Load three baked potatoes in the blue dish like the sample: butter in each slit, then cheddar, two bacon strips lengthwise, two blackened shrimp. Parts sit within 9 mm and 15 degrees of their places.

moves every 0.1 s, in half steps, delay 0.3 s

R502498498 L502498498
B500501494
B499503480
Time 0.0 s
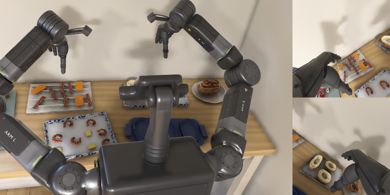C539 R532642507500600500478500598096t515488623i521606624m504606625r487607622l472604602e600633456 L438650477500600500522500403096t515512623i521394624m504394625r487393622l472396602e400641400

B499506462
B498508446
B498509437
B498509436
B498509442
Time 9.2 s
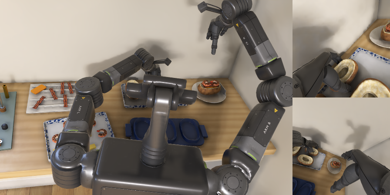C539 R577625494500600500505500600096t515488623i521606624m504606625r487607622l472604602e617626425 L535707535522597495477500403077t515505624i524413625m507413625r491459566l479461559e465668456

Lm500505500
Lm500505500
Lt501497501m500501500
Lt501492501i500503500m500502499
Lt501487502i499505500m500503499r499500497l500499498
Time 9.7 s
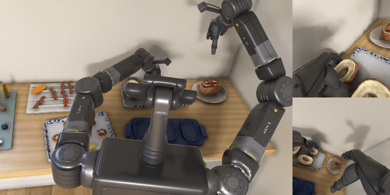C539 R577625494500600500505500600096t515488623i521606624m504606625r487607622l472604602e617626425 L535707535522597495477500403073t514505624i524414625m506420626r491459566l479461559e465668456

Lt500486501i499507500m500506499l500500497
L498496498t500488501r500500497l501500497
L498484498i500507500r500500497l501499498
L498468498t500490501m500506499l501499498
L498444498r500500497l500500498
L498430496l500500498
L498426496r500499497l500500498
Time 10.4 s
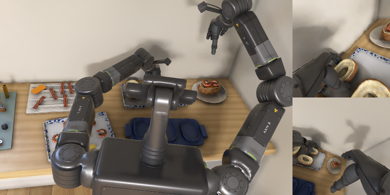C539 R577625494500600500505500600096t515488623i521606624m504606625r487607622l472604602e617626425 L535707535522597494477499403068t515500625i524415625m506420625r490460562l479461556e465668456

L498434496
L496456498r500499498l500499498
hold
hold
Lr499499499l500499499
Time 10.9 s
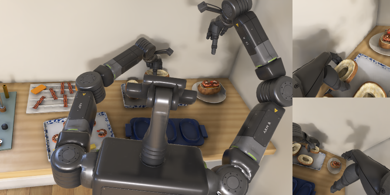C539 R577625494500600500505500600096t515488623i521606624m504606625r487607622l472604602e617626425 L535692535522597495477500403067t514500625i524416625m507421625r490459558l479460552e467660455

hold
L503490490500506500500
L508478479500514500500
L519470457500526498500
L527470436500534498500e476494500
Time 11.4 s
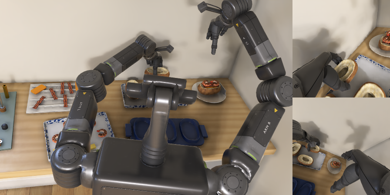C539 R577625494500600500505500600096t515488623i521606624m504606625r487607622l472604602e617626425 L535691535522597494477500403067t514500625i524416625m507421625r490458556l478458551e467660455

L537478417500538500500
L544484405500540500500
L548490400500540500500
L548494400500542500500
L548498400500542500500
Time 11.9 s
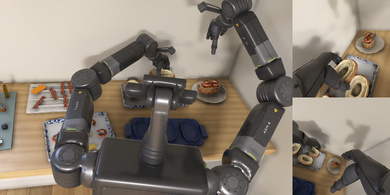C539 R577625494500600500505500600096t515488623i521606624m504606625r487607622l472604602e617626425 L542686520520597489452500412067t514500625i524416625m507421625r490458556l478458551e462659455

L548502400498542500500e502512500
L550506400498540498500e508512501
L550510400498540500500e510514499
L548516400500540500500e518520501
L546522403500540500500e522524502
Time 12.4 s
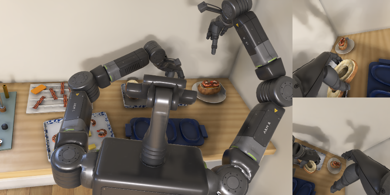C539 R577625494500600500505500600096t515488623i521606624m504606625r487607622l472604602e617626425 L554687497515597483426500433067t514500625i524416625m507421625r490458556l478458551e461662456

L546528405500542498500t502491501r500499499e524528500
L545536407498542498500
L541546417498540500500t502490501i499506500m499506499
L534556430500540500500
L522554454500538500500
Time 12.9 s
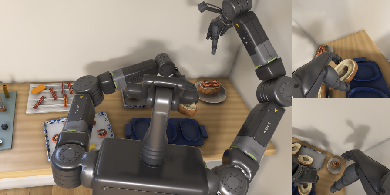C539 R577625494500600500505500600096t515488623i521606624m504606625r487607622l472604602e617626425 L565693475510597479408501460067t515500625i524416625m507421625r490457556l478458550e465668456

L510544475500534500500
L503530488500526500500
L500514494500516498500t500489501m500504499
L498506496
L498500498500502500500
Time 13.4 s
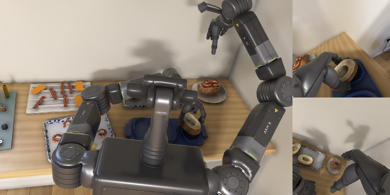C539 R577625494500600500505500600096t515488623i521606624m504606625r487607622l472604602e617626425 L570704465503597477401500486067t515500625i523416626m506422625r490457556l478458550e471675455

hold
hold
L496498500
L496500500t500493501i500505500
Lt500498500i500502500m500502500
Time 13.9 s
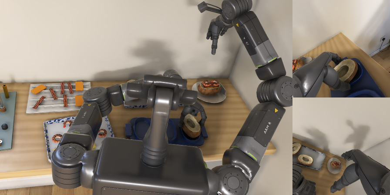C539 R577625494500600500505500600096t515488623i521606624m504606625r487607622l472604602e617626425 L571706464502597477400500491066t514500625i523416626m506421625r490457556l478458550e472677455

Lt500501500i500499500m500499500
Lt500501500i500499500
Lt500502500i500498500m500498500
Lt500502500i500498500m500498500
Lt500503500i499498500m500498500
Lt500501500i499498500m500498500
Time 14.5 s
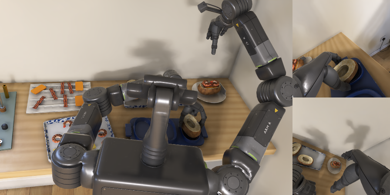C539 R577625494500600500505500600096t515488623i521606624m504606625r487607622l472604602e617626425 L570706464502597477400500491071t514502625i524413626m506418625r490457556l478458550e472677455

Lt500498500
L498490498t500496500
L498480498t500496500i500501500m500501500
L498468498t500496500
L496460498500498500500t500499500i500499500m500500499r500500501
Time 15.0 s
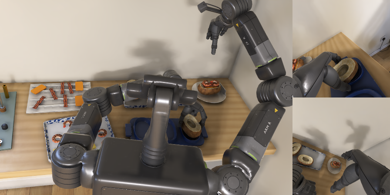C539 R577625494500600500505500600096t515488623i521606624m504606625r487607622l472604602e617626425 L570706464502597477400500491074t515501625i523410626m506415626r490457556l478458550e472677455

L494452502502490500500t500503500i501492500m500491500r500501502l500501501
L489446507504480500500t500505500m500487500r500502506l501502505e486460505
L482450519504470500500r500501504l500501504e474460504
L474458530506462500500r500503504l501501506e466462503
L467468539506458500500r500502504e464468503
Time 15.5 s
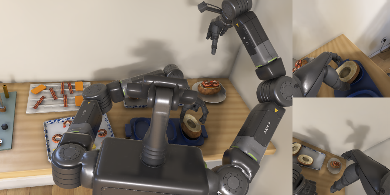C539 R577625494500600500505500600096t515488623i521606624m504606625r487607622l472604602e617626425 L570698465503597478401500488078t514501625i524406626m506410626r490458557l478459551e472674455

L464474543506458502500l501501504
L464482543506458502500l500500502
L464484543506458502500r500499501l500500501
L464488543506460502500r500499501
L464490545504460504500r500499501
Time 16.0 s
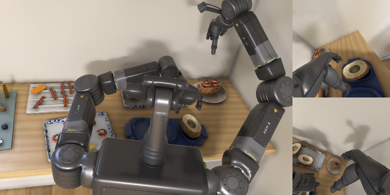C539 R577625494500600500505500600096t515488623i521606624m504606625r487607622l472604602e617626425 L564690473508598484409500458085t515503625i524403626m506403625r490461564l479461559e465665456

L462490547506458504500
L462492547506458504500r500500501
L464494545506458504500
L464496545504458504500e492476495
L464498545504458504500e496476496
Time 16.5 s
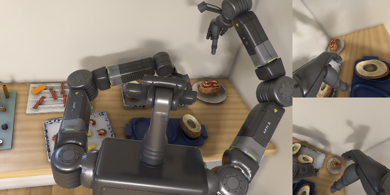C539 R577625494500600500505500600096t515488623i521606624m504606625r487607622l472604602e617626425 L555688486509599492431500428085t515503625i524403626m506403625r490460566l479461559e458659455

L464498545504460506500e504484498
L464500545504460506500e506488498
L464502545504458506500
L464502547504458506500
L464504545502458506500
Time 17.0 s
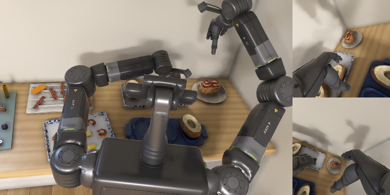C539 R577626494500600500505500600096t515488623i521606624m504606625r487607622l472604602e617626425 L547688497507600497458500409085t515503625i524403626m506403625r490460566l479461559e458655455

L466506543502458506500
L471508540502460506500
L476510530502462506500
L482510521500468504500
L489508509500478504500
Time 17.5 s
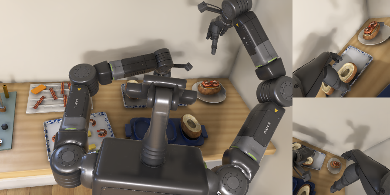C539 R577625494500600500505500600096t515488623i521606624m504606625r487607622l472604602e617626425 L539690508503600500492500400085t515503625i524403626m506403625r490460566l479461559e462653455

hold
L498500498
hold
hold
L498526498500498500500
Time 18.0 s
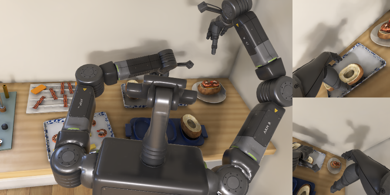C539 R577625494500600500505500600096t515488623i521606624m504606625r487607622l472604602e617626425 L537692511500600500507500400085t515503625i524403626m506403625r490460566l479461559e466653455

L498554498500496500500e500524504
L498570498e496532504
L498562498e498530504
L498548496e500528504
L498536496e500520502
L498518498
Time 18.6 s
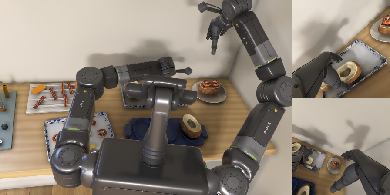C539 R577625494500600500505500600096t515488623i521606624m504606625r487607622l472604602e617626425 L537701511500600500509500400085t515503625i524403626m506403625r490460566l479461559e466656455

hold
hold
Lt500499500i500502500m500503500
Lt500497500i500504500m500505500
Li500504500m500505500
Lt500498500i500504500m500505500
